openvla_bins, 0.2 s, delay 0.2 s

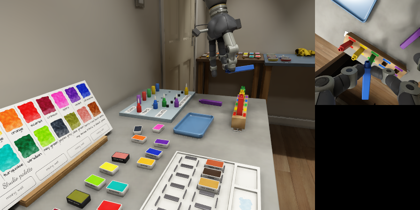R 248 -132 733, 21 98 1, 1 -2 100, 9, tips 0 -18 174, 30 95 176, 0 15 175, -30 95 176. Base. Camera 302, -4 -94 -34

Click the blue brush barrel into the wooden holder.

140 132 122 81 98 154 0 128 128 128 128 128 128 128 128 128 128 128 128 128 128 128
